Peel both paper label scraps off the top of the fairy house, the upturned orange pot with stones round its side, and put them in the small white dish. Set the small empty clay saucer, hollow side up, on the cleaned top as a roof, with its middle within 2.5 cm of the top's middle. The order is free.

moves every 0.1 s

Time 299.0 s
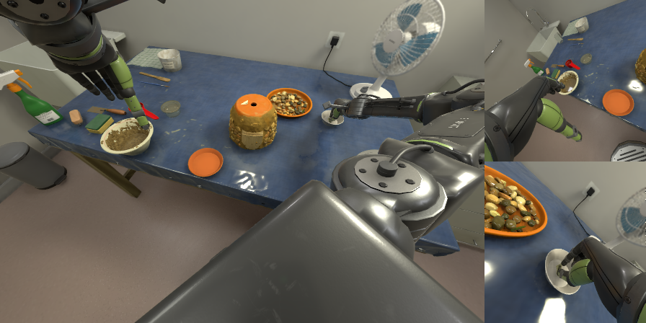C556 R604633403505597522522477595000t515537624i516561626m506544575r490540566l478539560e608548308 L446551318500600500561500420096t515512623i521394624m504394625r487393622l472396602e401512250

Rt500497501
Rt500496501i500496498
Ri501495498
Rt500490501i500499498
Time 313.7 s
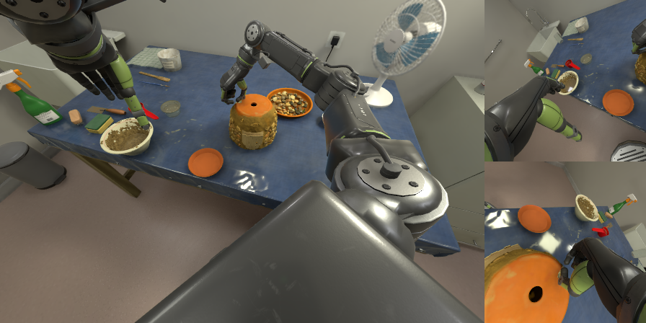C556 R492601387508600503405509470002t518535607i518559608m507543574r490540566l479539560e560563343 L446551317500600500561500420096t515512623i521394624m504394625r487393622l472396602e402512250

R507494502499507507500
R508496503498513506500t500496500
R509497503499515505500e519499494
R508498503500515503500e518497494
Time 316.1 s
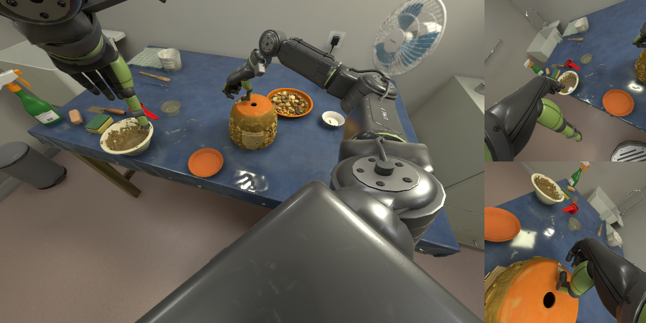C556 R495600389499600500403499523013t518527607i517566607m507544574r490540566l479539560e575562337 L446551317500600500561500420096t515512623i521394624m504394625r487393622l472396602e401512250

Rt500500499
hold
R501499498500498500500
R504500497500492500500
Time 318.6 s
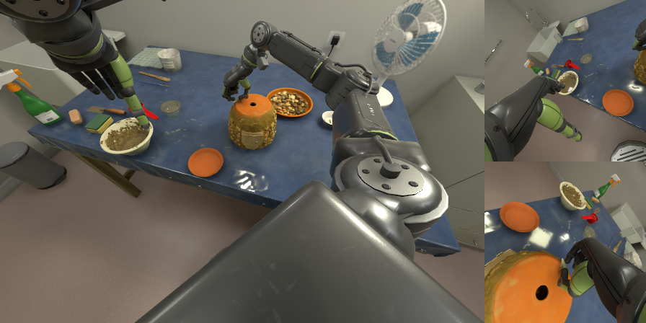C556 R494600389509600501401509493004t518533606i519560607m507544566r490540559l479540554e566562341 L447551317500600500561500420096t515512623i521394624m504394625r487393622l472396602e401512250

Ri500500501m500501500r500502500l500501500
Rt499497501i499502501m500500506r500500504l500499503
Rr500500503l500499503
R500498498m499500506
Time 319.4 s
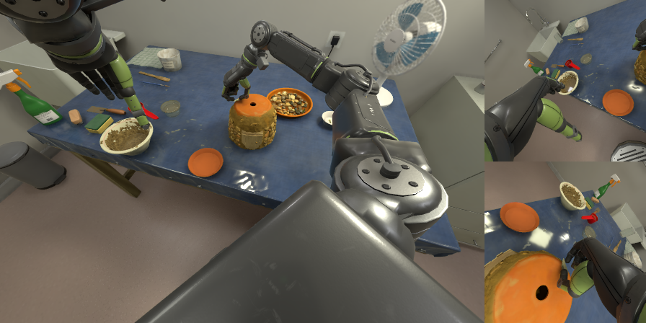C556 R494600389509600501401509493006t518532606i518562608m506543574r490540565l478539558e566562341 L446551317500600500561500420096t515512623i521394624m504394625r487393622l472396602e401512250

Rr500500502l501500501
Rl501500501
R501498500500502501500
R505497502500505501500
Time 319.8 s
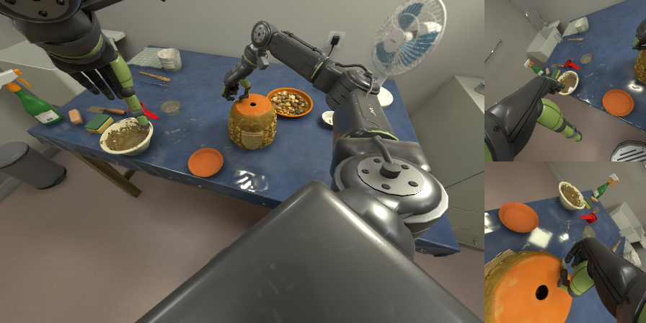C556 R495600389508600501400508495006t518532606i518562608m506543574r490540566l479539560e566562341 L446551317500600500561500420096t515512623i521394624m504394625r487393622l472396602e401512249

R509497505500509501500
R514497508500512501500
R518498511500515501500
R521498511500517500500
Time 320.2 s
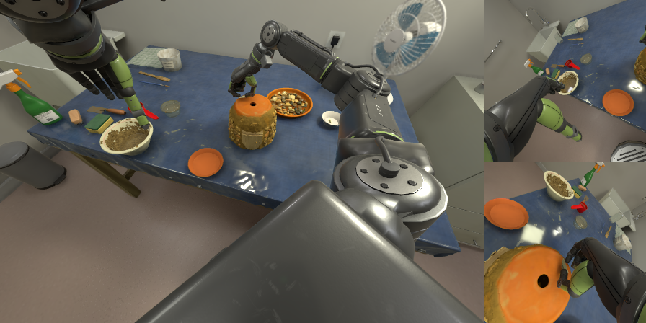C556 R501599394507600499401507514006t518532606i518562608m506543574r490540566l479539560e571561339 L446551317500600500561500420096t515512623i521394624m504394625r487393622l472396602e401512250

R524498509500519500500
R524498505501519500500
R523498501501518500500
R520498497500518500500
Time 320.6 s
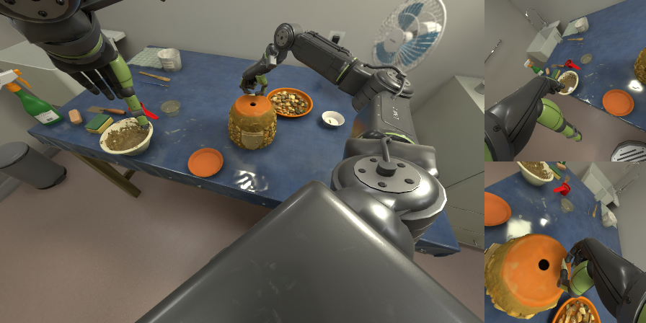C556 R511599396506600497409507541006t518532606i518562608m506543574r490540566l479539560e580559335 L446551317500600500561500420096t515512623i521394624m504394625r487393622l472396602e401512249

R516499495500516500500
R508499495500509500500
R502499497500503500500
hold
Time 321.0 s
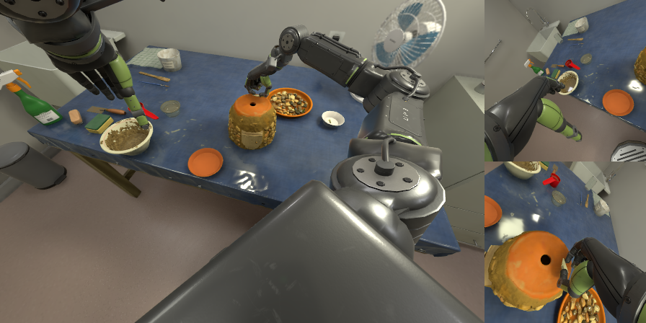C556 R514599395506600496415507552006t518532606i518562608m506543574r490540566l479539560e585558332 L446551318500600500561500420096t515512623i521394624m504394625r487393622l472396602e401512250

hold
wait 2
R501498499
hold
hold
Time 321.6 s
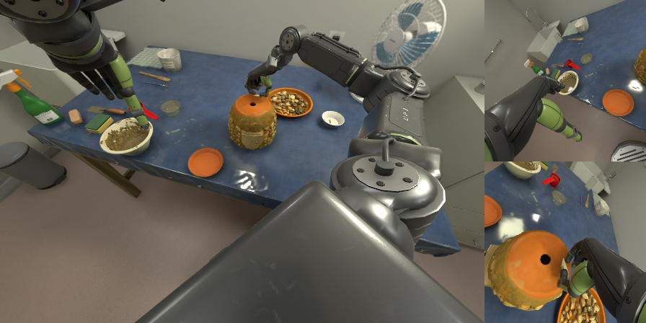C556 R514599395506600496415507552006t518532606i518562608m506543574r490540566l479539560e585558332 L446551317500600500561500420096t515512623i521394624m504394625r487393622l472396602e401512250

R512497499501502500500
R524496500501504500500
R534495501500507500500
R538496502500509500500
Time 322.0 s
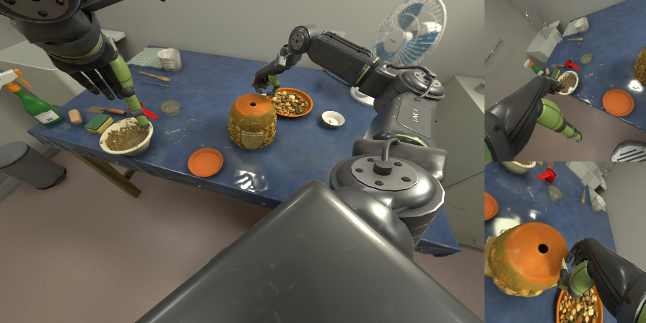C556 R523598395505600496418507557006t518532606i518562608m506543574r490540566l479539560e590556328 L446551317500600500561500420096t515512623i521394624m504394625r487393622l472396602e401512250

R540498502501511500500
R540501502501511500500
R540505502500511500500
R539507502500510500500
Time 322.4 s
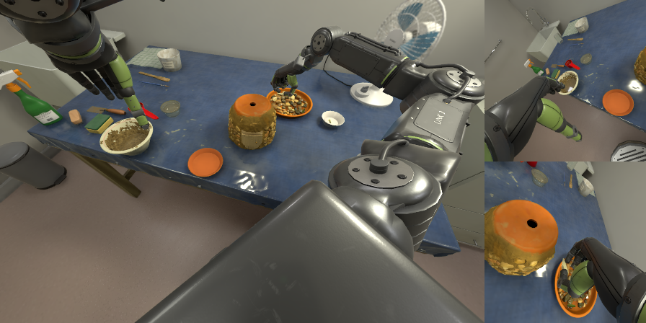C556 R540599397504600496428506569006t518532606i518562608m506543574r490540566l479539560e598551321 L446551318500600500561500420096t515512623i521394624m504394625r487393622l472396602e401512250

R538510502501510500500
R538511502501511500500
R538512501501511500500
R538513501501511500500
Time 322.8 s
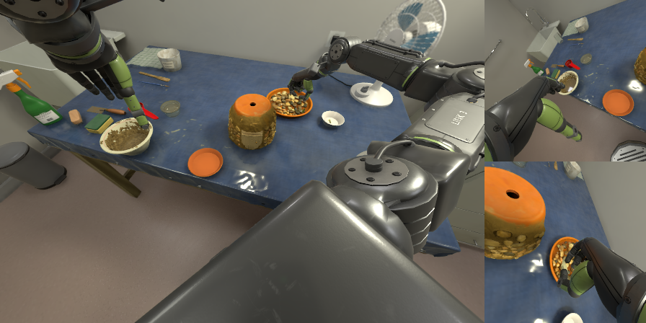C556 R557605398504600496440505580006t518532606i518562608m506543574r490540566l479539560e603547314 L446551318500600500561500420096t515512623i521394624m504394625r487393622l472396602e401512250

R537513502500511500500
R537514501500510500500
R537514501501510500500
R537514501501511500500
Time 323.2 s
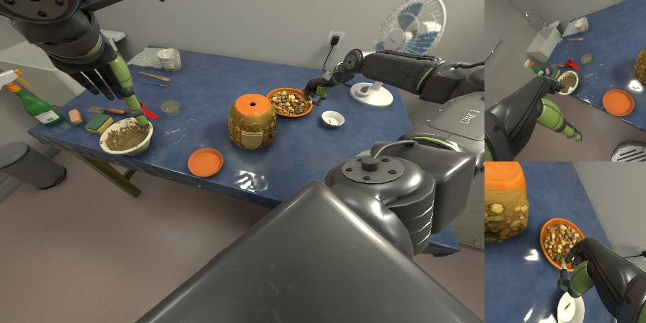C556 R573612399502600496453505588006t518532606i518562608m506543574r490540566l479539560e606544310 L446551318500600500561500420096t515512623i521394624m504394625r487393622l472396602e401512250

R536515500501511500500
R536515500501510500500
R536515501501510500500
R535516501500511500500
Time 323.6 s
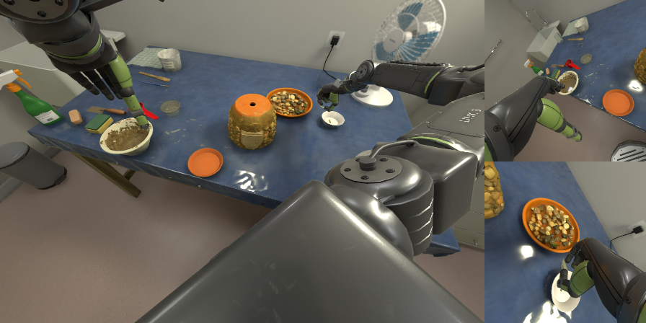C556 R589619400501600496468504595006t518532606i518562608m506543574r490540566l479539560e606543309 L446551318500600500561500420096t515512623i521394624m504394625r487393622l472396602e401512250

R534519500500510500500
R531520500501508500500
R523519501501505500500
R513516501
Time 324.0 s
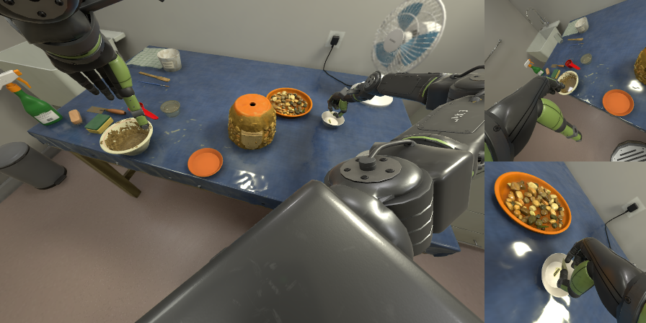C556 R601628401500600497479503598006t518532606i518562608m506543574r490540566l479539560e605546311 L446551318500600500561500420096t515512623i521394624m504394625r487393622l472396602e401512250

R505508500
hold
R499498499
hold
R499499498
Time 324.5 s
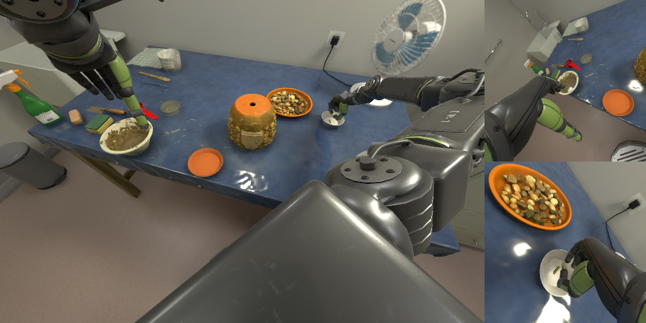C556 R603630402500600497480503598006t518532606i518562608m506543574r490540566l479539560e604547313 L446551318500600500561500420096t515512623i521394624m504394625r487393622l472396602e401512250

R500502493
R501506489
R502507491
R501505496
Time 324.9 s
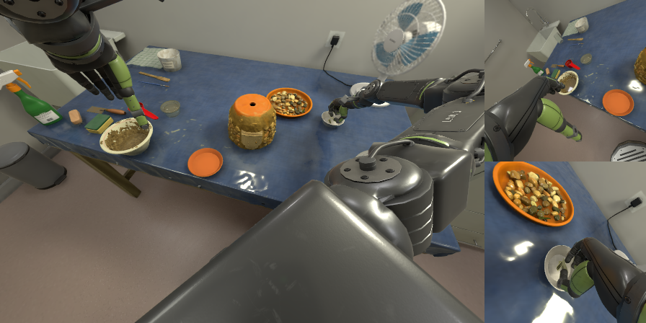C556 R603633399500600497480503598006t518532606i518562608m506543574r490540566l479539560e605547312 L446551318500600500561500420096t515512623i521394624m504394625r487393622l472396602e401512250

R500502498
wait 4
R499499499
hold
R498498499
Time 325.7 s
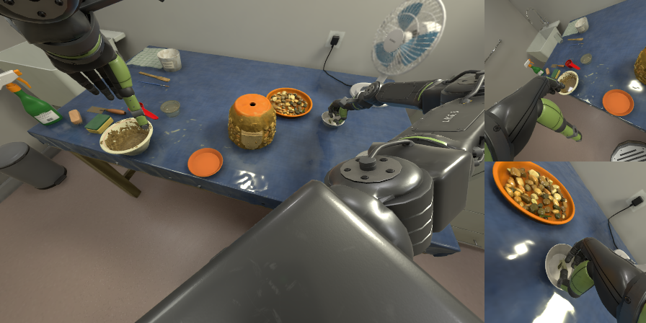C556 R604634399500600497480503598006t518532606i518562608m506543574r490540566l479539560e605547312 L446551318500600500561500420096t515512623i521394624m504394625r487393622l472396602e401512250

hold
hold
hold
Rt499496500i499503500
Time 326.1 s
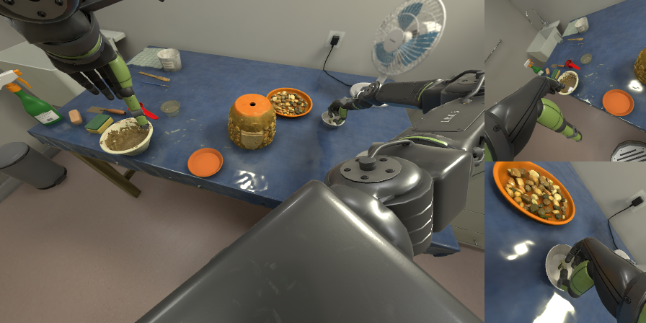C556 R603634399500600497480503598006t518532606i518562607m506543574r490540566l479539560e605547312 L446551318500600500561500420096t515512623i521394624m504394625r487393622l472396602e401512250

hold
Rt500497500
hold
hold
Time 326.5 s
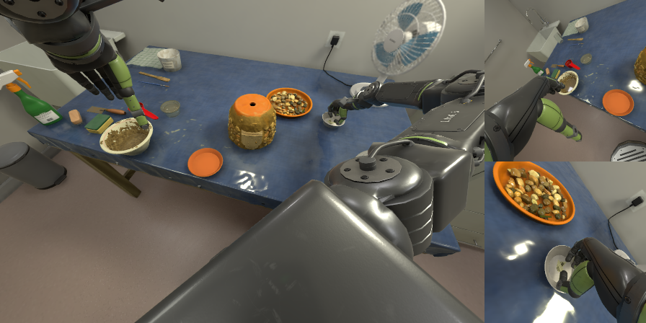C556 R603634399500600497480503598011t517528606i517565608m506544574r490540566l479539560e605547312 L446551318500600500561500420096t515512623i521394624m504394625r487393622l472396602e401512250

hold
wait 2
R500491499
R500483499
R499473498501503500500
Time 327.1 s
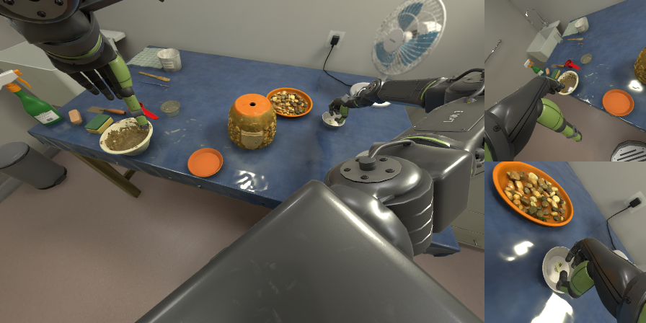C556 R604631399500600497480503598011t518528606i517565608m506544574r490540566l479539560e605546311 L446551318500600500561500420096t515512623i521394624m504394625r487393622l472396602e401512249

R498466498502506500500e507487488
R493458499503510500500e507483486
R487457501503512501500
R489472500501508500500
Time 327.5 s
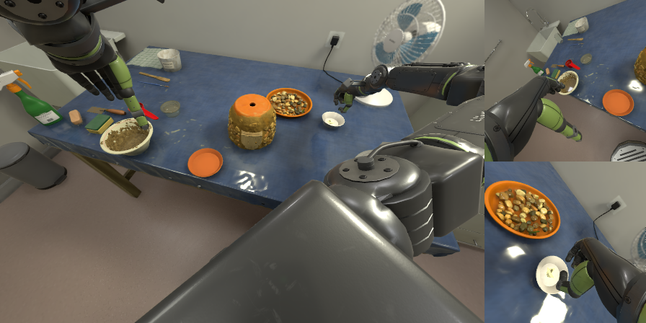C556 R601615399500600500492500600011t518528606i517565608m506544574r490540566l479539560e608538305 L446551318500600500561500420096t515512623i521394624m504394625r487393622l472396602e400512250

R495489500500503500500
hold
hold
hold
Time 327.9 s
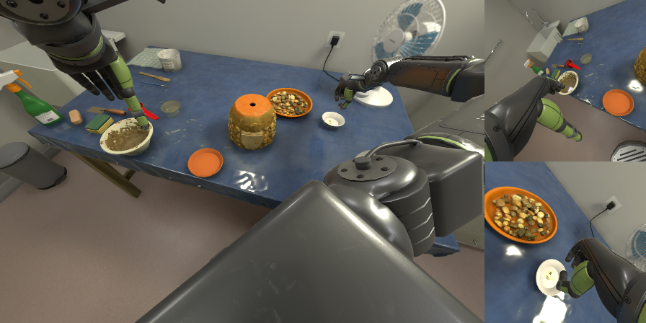C556 R600613399500600500495500600011t518528606i517565608m506544574r490540566l479539560e608537304 L446551318500600500561500420096t515512623i521394624m504394625r487393622l472396602e401512250

hold
Rt500499501i500502502m500500501
Rt500494509i499510511m499501510
Rt500479517i501523517m498514535
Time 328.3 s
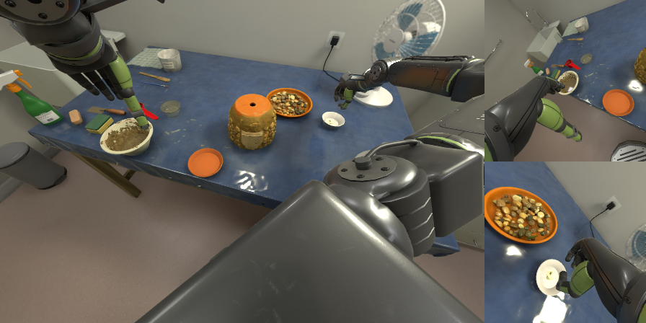C556 R600613399500600500495500600015t518526609i517569612m506543577r490540566l479539560e608537305 L446551318500600500561500420096t515512623i521394624m504394625r487393622l472396602e401512250

Rt499467516i502533513m499537547
Rt500471507i505528504m501557536
Rt498482500i506514499m502547515
Rt498491498i504505499m501527501
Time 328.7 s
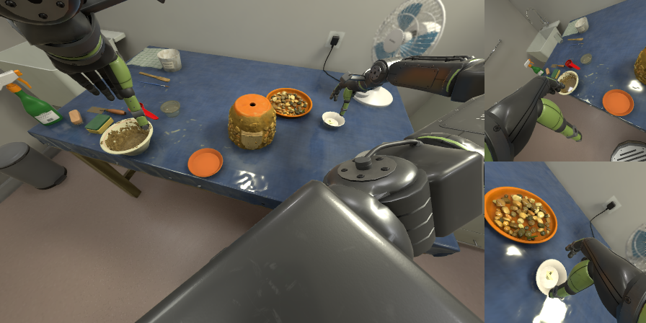C556 R600613399500600500495500600093t517492624i521604625m506597626r490540566l479539560e608537304 L446551318500600500561500420096t515512623i521394624m504394625r487393622l472396602e401512250

hold
hold
R488490499500502500500t500509501i501488501m500488500
R474481500500505500500t500509501i501488501
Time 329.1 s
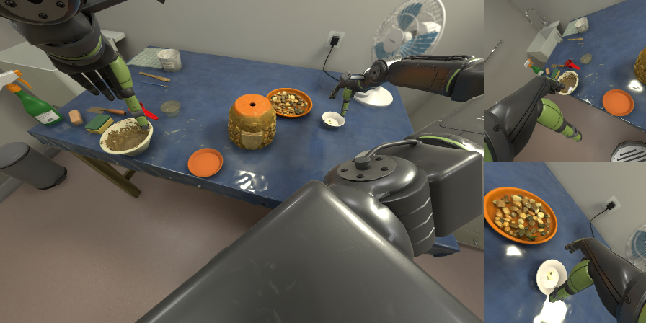C556 R598612399500600500496500600096t515491624i523602625m506603625r490540566l479539560e608537304 L446551318500600500561500420096t515512623i521394624m504394625r487393622l472396602e400512250

R463475500500507500500t500508501i500493500m500494500
R457473500500509500500t500505500i500497500m500497500
R454475499500509500500t500504500m500497500
R452478497500509501500t500512501i500494501m500493500r500500498l500500498
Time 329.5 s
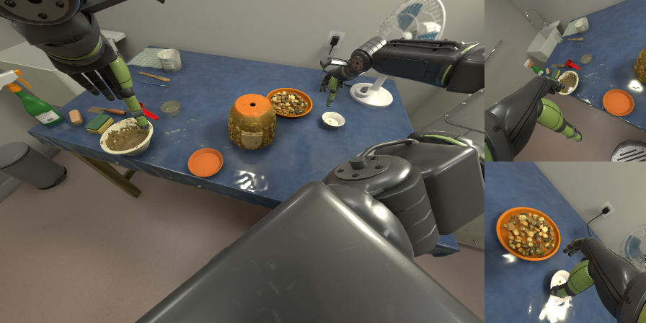C556 R581601400500600500508500600078t515500624i524593626m506593625r490540566l479539560e607535306 L446551318500600500561500420096t515512623i521394624m504394625r487393622l472396602e401512250

R451480496500510501500t500504500i500498500m500498500r500500499l500499500
R451481495500510500500t500498499i500501499m500501500r500500501l500500501
R451484494500510500500t500495499i500502499r500500501l500500501
R450485494500510500500
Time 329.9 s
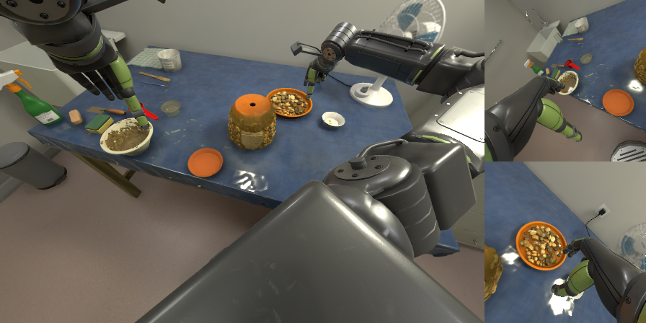C556 R560594398500600500522500597075t515502624i524592625m506592625r490540566l479539560e603543314 L446551318500600500561500420096t515512623i521394624m504394625r487393622l472396602e401512250

R450486494500509500500
R450489494500509500500
R450493494500509500500
R448497495500509500500e453531532
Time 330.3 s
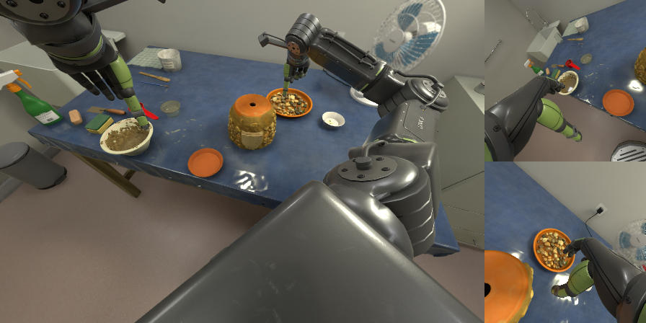C556 R539589396500600500536500593076t515501624i524592625m506592625r490540566l478539560e589561328 L446551318500600500561500420096t515512623i521394624m504394625r487393622l472396602e401512250

R448501495500510500500e450523529
R450505496500509500500
R460506497500505500500
R472504497500502500500
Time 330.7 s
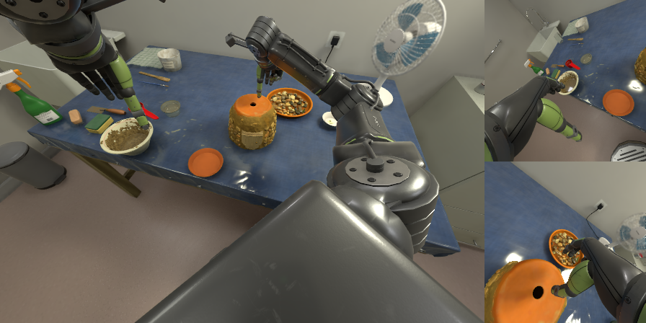C556 R518591395500600500547500589076t515501624i524592625m506592625r490540566l478539560e570569338 L446551317500600500561500420096t515512623i521394624m504394625r487393622l472396602e402512249

R486501498500501500500
hold
R500499498
hold
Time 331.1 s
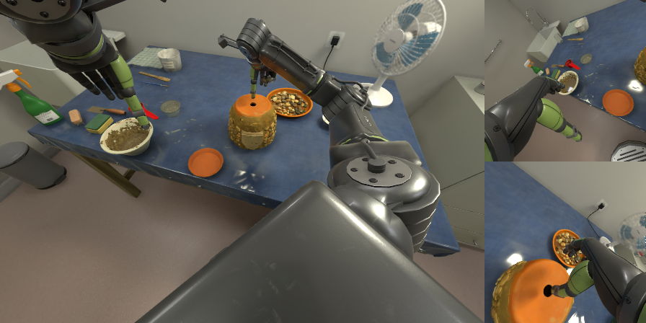C556 R515591395500600500547500588076t515501624i524592625m506592625r490540566l478539560e567570339 L446551317500600500561500420096t515512623i521394624m504394625r487393622l472396602e401512250

R499500498
R500508499
R501516498
R502519498
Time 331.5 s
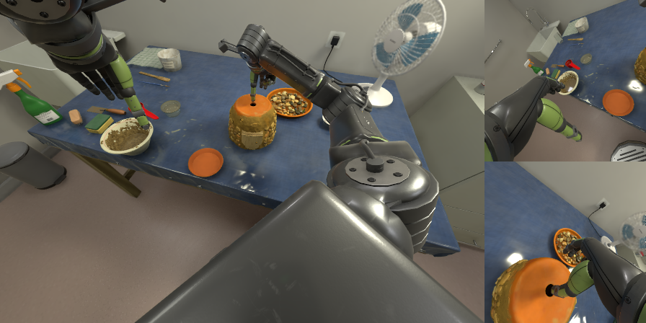C556 R515595395500600500547500588076t515501624i524592625m506592625r490540566l478539560e568572339 L446551317500600500561500420096t515512623i521394624m504394625r487393622l472396602e401512250

R501518498
R500515499
R499512499
R500507498
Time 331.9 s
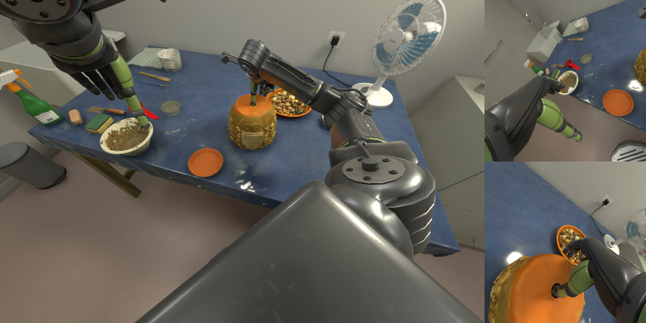C556 R515603395500600500547500588076t515501624i524592625m506592625r490540566l478539560e569574337 L446551317500600500561500420096t515512623i521394624m504394625r487393622l472396602e401512250

R500501498
hold
hold
R499498498t500514500i500487500m500488500
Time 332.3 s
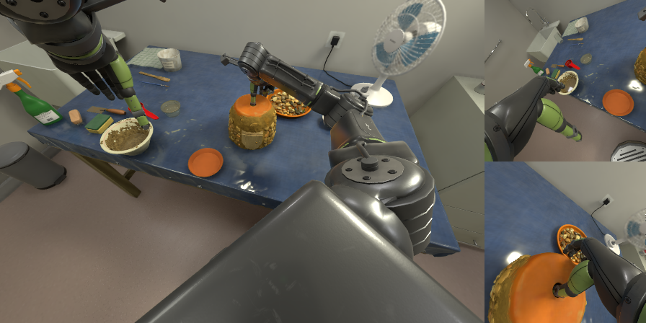C556 R515603395500600500547500588075t515502624i524591625m506592625r490540566l478539560e569575337 L446551317500600500561500420096t515512623i521394624m504394625r487393622l472396602e401512250

R498498497
R498499496t500512500i500488500m500488500
R498499496t500506500i500499500m500498499
R498499495t501521498i499491500m500490498r500500497l501500498
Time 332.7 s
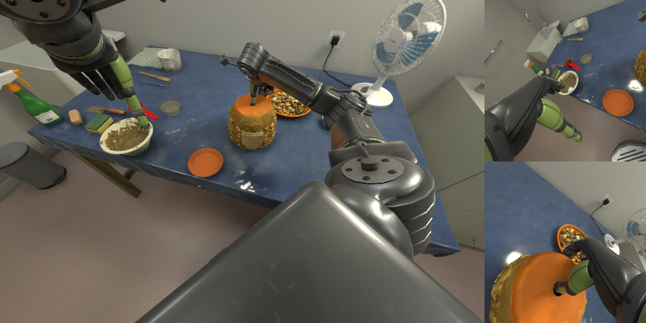C556 R515603394500600501547500588059t515511624i524584625m506586625r490540566l479539560e569575337 L446551317500600500561500420096t515512623i521394624m504394625r487393622l472396602e401512249

R498499495t502535493i498483498m500482496
R498499495t503536491i498479497m500479495r500500497l501500497
Rt503537490i498475496m499475494r500500497
Rr500500497l501500497
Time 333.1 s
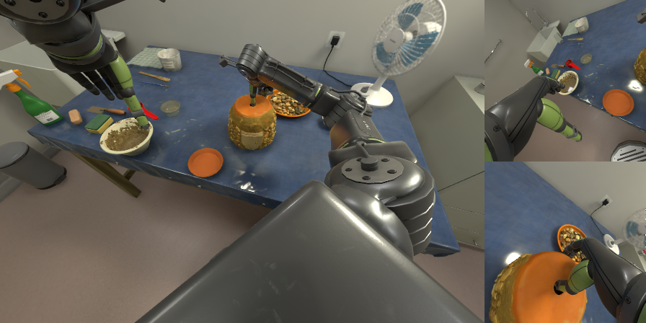C556 R514603394500600501547499588055t516515624i524584625m506586625r490540562l479539556e569575337 L446551317500600500561500420096t515512623i521394624m504394625r487393622l472396602e401512249

Rr500500497
R499496498499500500500t503535490i498476496m500476494r500500497l500500498
R499494498500500500500t502534491l500500498
R499492498501500500500t502533492i498478497m500477495r500501497l500501498
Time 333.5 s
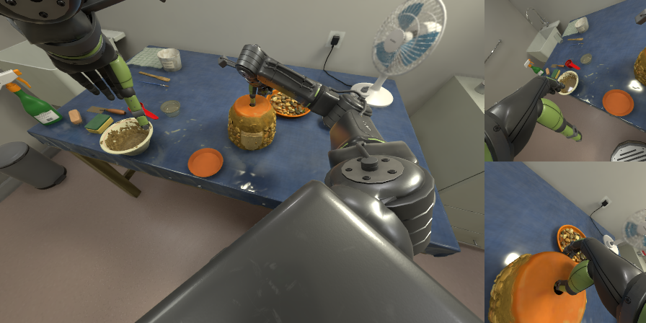C556 R514603393501600502547497588055t516514624i524583625m506585625r490540559l479539553e569575337 L446551317500600500561500420096t515512623i521394624m504394625r487393622l472396602e401512249

R500490498501500500500t502532492m500478495
R500490498t502531492i498480497m500480495l500501499
Rt502530493i498481497m500481496r499501499l500501499
Rt501528494i498482497m499482496
Rt501527494i498483497m499483496r500501499l500501499
Rt501526495i498484498m500484497r500502499
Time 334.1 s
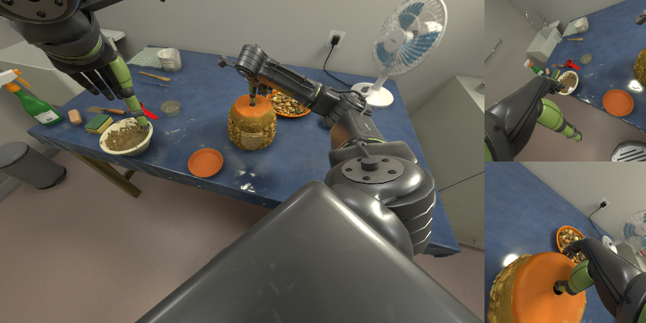C556 R514602393502600504547496588055t516513624i524582625m506584625r490542556l478541551e569575336 L446551317500600500561500420096t515512623i521394624m504394625r487393622l472396602e401512249

R498492499t501526495i498485498m500485497
R497493499500499500500t501525495
R495493500499497500500
R492493502499495501500
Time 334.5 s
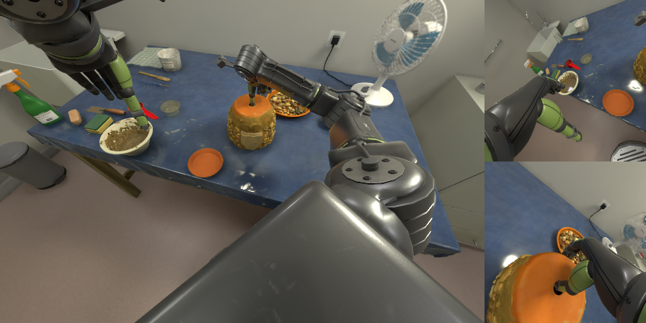C556 R513602393502600504545495589055t515513624i524582625m506583625r490543556l478542551e568575337 L446551317500600500561500420096t515512623i521394624m504394625r487393622l472396602e401512249

R489493504499494501500
R488488505499493501500t502527495
R486488506499491501500
R483490507499489501500
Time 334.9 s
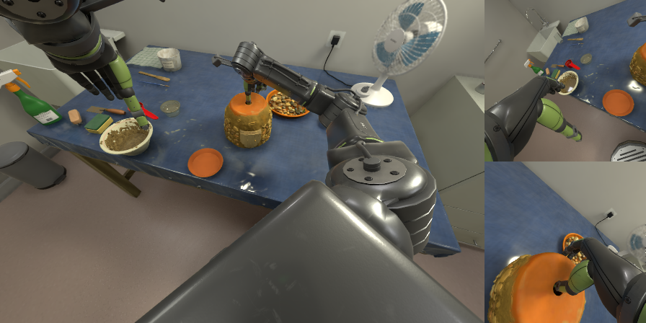C556 R508601396502600505535495594056t515512625i524582625m506583625r490543556l478542551e565575338 L446551317500600500561500420096t515512623i521394624m504394625r487393622l472396602e401512249

R481492507498488501500e490497504
R479491508498487501500e489496505
R477491509498486501500e487497505
R475492509498485501500t502530494e486499504
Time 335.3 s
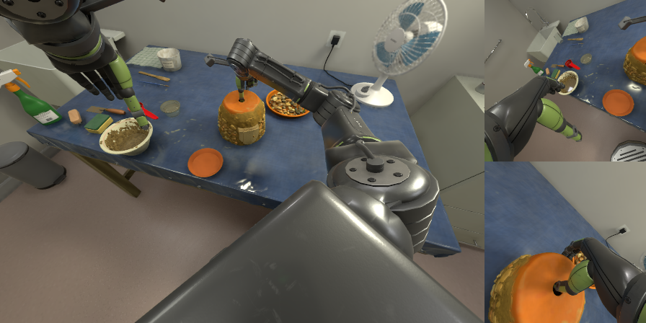C556 R499601401501600504515496599056t515511625i524581625m506583625r490543556l478542551e561574339 L446551317500600500561500420096t515512623i521394624m504394625r487393622l472396602e401512249

R475492510499485501500e485498504
R474492510499484501500e484498504
R473492510499484501500e483497504
R472492509499483501500e480496505
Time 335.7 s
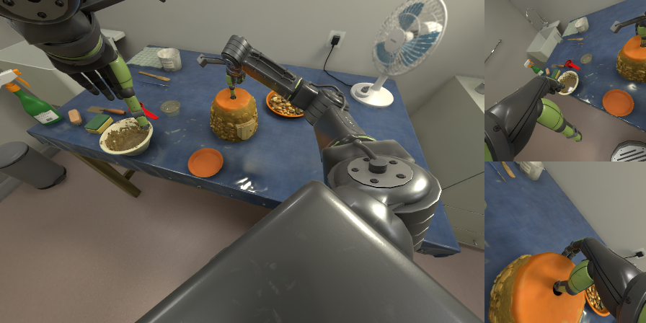C556 R488601406499600504491496600056t515512625i524581625m506583625r490543556l478542551e555574341 L446551317500600500561500420096t515512623i521394624m504394625r487393622l472396602e401512249

R472491509499483500500e480495504
R472492508499483500500e478495504
R473491508499483501500e477494504
R474491508499483501500e477493503
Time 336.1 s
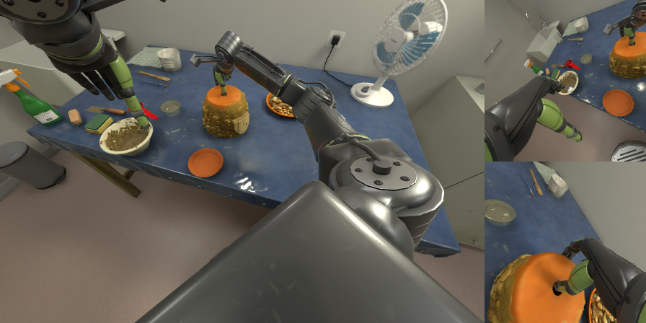C556 R476601410498600503466496594055t516512625i523581625m506583625r490543556l478542551e547573342 L447551317500600500561500420096t515512623i521394624m504394625r487393622l472396602e402512249

R475491507499484500500e476492502
R476491506499485500500e474491502
R477491505499485500500e474490501
R479491505499486500500e474489500
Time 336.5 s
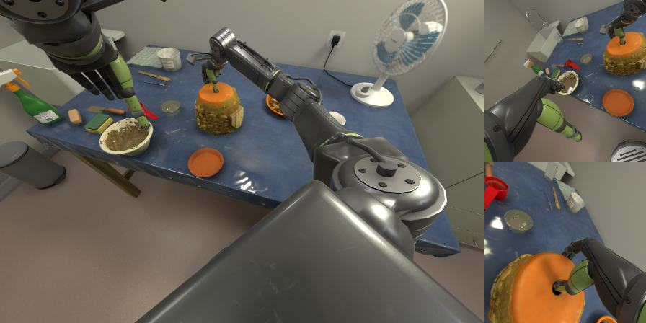C556 R466601414497600503445496583055t517512625i523581625m506582625r490543556l478542551e537570343 L447551317500600500561500420096t515512623i521394624m504394625r487393622l472396602e402511248

R481491504499488500500e474488499
R483491503500489500500e473487500
R485490502500490500500e474486499
R487491501499491499500e475486497
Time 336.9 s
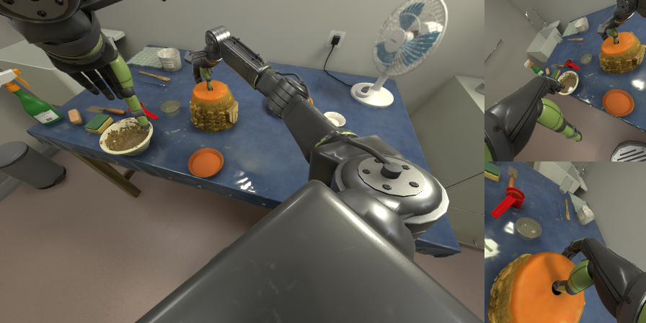C556 R458601417496600502432496573055t517512625i523581625m506582625r490543556l478542551e528567343 L447551317500600500561500420096t515512623i521394624m504394625r487393622l472396602e402511248

R490492500499493499500e477486497
R492491499500494499500e480487497
R495490498500496499500e485488497
R497492497499497499500e488491497
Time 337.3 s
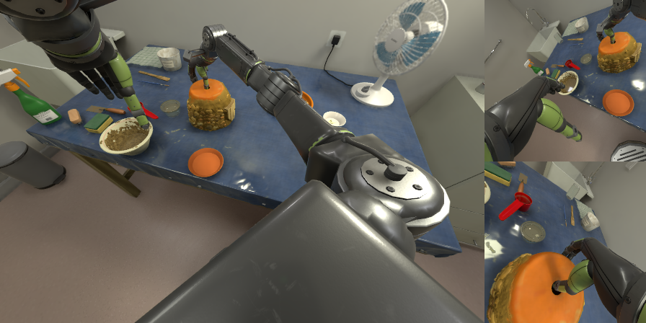C556 R455601418496600502426496567055t517512625i523581625m506582625r490543556l478542551e522564343 L447551317500600500561500420096t515512623i521394624m504394625r487393622l472396602e402511248

Re491493499 Le500500502
hold
hold
R501492497499500498500
